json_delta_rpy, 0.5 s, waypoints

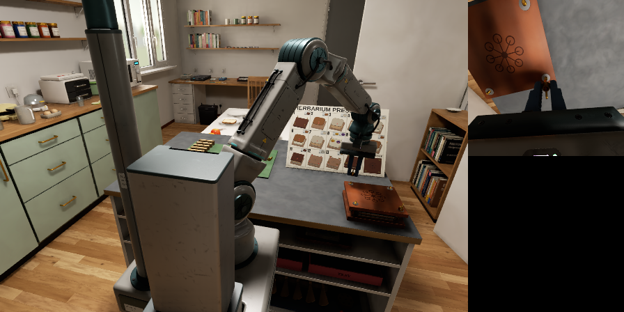R 468 -356 110, 0 0 -100, 17 99 0, 14. Base. Camera -454 -163 560, 88 24 -42, 26 -96 -1

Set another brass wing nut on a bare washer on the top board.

{"arm": {"position": {"x": 0.6, "y": -1.4, "z": -22.1}, "rotation": {"roll": 0.1, "pitch": -0.1, "yaw": 0.2}, "grip": 0.00}}
